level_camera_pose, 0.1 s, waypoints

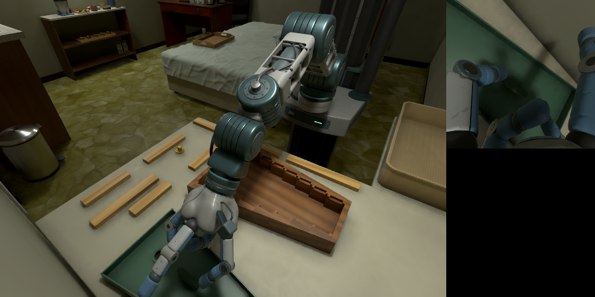R -68 449 207, -36 79 -49, -80 0 60, 59, tips 0 -39 157, 107 0 151, 0 39 157, 24 0 98. Base. Camera 507, -1 63 78, 100 1 0
R483612302464579451420500560059t500500500i500500500m500500500r500500500 B500500500

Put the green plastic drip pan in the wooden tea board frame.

R482619301464579450419500559060i499500500m500501501
